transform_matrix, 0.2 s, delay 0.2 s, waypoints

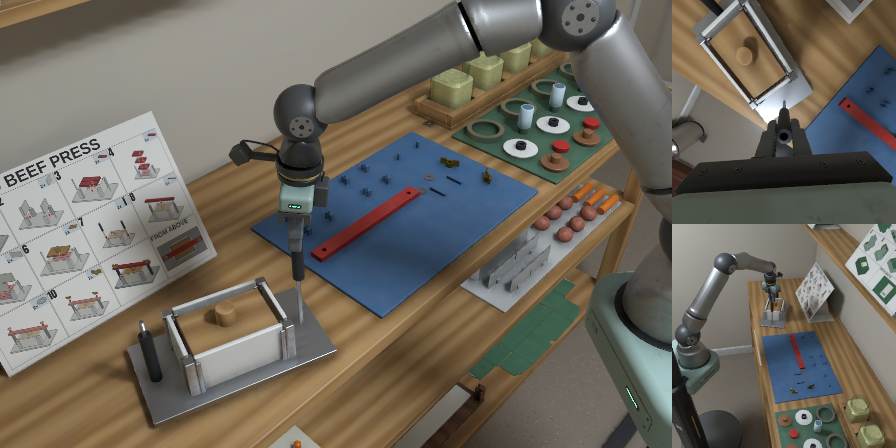R 611 -134 206, 8 -2 -100, -15 -99 0, 19. Base. Camera 624 676 892, -7 -77 -63, -99 10 -1
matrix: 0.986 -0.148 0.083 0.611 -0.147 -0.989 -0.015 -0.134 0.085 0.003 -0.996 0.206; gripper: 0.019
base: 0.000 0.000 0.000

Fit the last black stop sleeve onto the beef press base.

matrix: 0.986 -0.141 0.086 0.611 -0.141 -0.990 -0.010 -0.134 0.087 -0.003 -0.996 0.196; gripper: 0.000
base: 0.000 0.000 0.001
